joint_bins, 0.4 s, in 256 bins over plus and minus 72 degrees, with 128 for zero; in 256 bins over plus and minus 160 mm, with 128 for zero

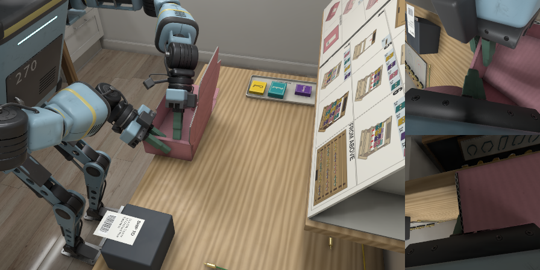R joints 119 29 -116 119 26 -76 -72, 548 -106 38, 77 2 -64, -3 100 0, 13. L joints 116 11 -100 73 -69 46 -120, 577 -94 77, 7 -61 -79, -8 79 -61, 0. Torso joints 412. Base. Camera 838 -690 682, -22 69 -69, 96 27 -3

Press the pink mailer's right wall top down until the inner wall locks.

128 128 128 128 128 128 128 28 129 128 129 129 128 129 129 0 128 128 128 128
